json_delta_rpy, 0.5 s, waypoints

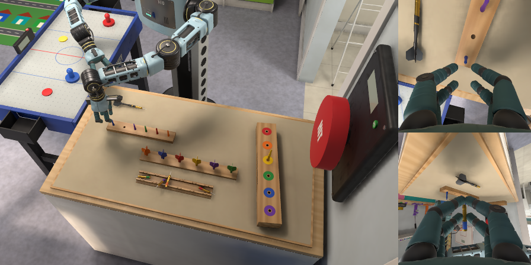R 453 -53 122, 27 77 -58, -94 34 0, 0, tips 19 -6 131, 19 8 130, -19 10 132, -19 -10 131. L 607 78 89, -4 -4 -100, 79 61 -5, 22, tips 19 19 131, 19 -19 131, -19 -20 131, -19 20 131. Base. Camera 1089 874 1142, -49 -33 -81, -55 83 0

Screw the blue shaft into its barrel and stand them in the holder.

{"right": {"position": {"x": 0.0, "y": 0.1, "z": 0.1}, "rotation": {"roll": -0.1, "pitch": 0.0, "yaw": 0.0}, "thumb": {"thumb_x": 0.0, "thumb_y": 2.7, "thumb_z": -1.0}, "index": {"index_x": 0.0, "index_y": -3.7, "index_z": -0.8}, "middle": {"middle_x": 0.0, "middle_y": -6.7, "middle_z": -2.4}, "ring": {"ring_x": 0.0, "ring_y": 6.0, "ring_z": -2.1}}, "left": {"position": {"x": -0.5, "y": 1.9, "z": -30.4}, "rotation": {"roll": 1.7, "pitch": -1.3, "yaw": 0.5}, "index": {"index_x": 0.0, "index_y": -0.1, "index_z": -0.1}, "middle": {"middle_x": 0.0, "middle_y": -0.1, "middle_z": -0.1}, "ring": {"ring_x": 0.0, "ring_y": 0.1, "ring_z": -0.1}}}
